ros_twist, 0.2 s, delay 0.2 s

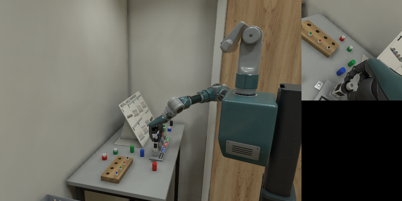R 485 -149 113, 0 0 -100, 97 25 0, 5, tips 6 32 125, 28 58 126, 7 45 70, -10 42 62, -21 41 56. Base. Camera 1 799 617, 46 -85 -26, -88 -48 1

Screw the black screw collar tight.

twist: {linear: {x: 0.000, y: 0.000, z: 0.000}, angular: {x: 0.00, y: 0.00, z: 0.00}}
gripper: {position: 0.000}
thumb: {thumb_x: 0.004, thumb_y: 0.006, thumb_z: -0.001}
index: {index_x: -0.006, index_y: 0.002, index_z: -0.001}
middle: {middle_x: 0.000, middle_y: 0.000, middle_z: 0.000}
ring: {ring_x: 0.000, ring_y: 0.000, ring_z: 0.000}
little: {little_x: 0.000, little_y: 0.000, little_z: 0.000}
cmd_vel: {linear: {x: 0.000, y: 0.000}, angular: {z: 0.00}}
